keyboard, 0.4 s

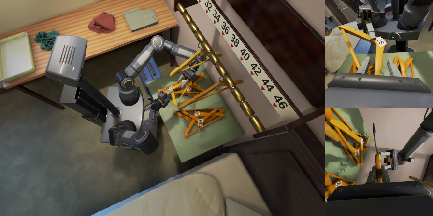R 25 994 455, 65 27 71, -7 -91 42, 14. L 91 1009 522, -61 49 -62, -48 39 79, 50. Base. Camera 1966, -4 95 32, 100 4 0

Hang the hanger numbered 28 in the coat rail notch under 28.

R> r1 x14 L> d4 r33 w33 q6 j2
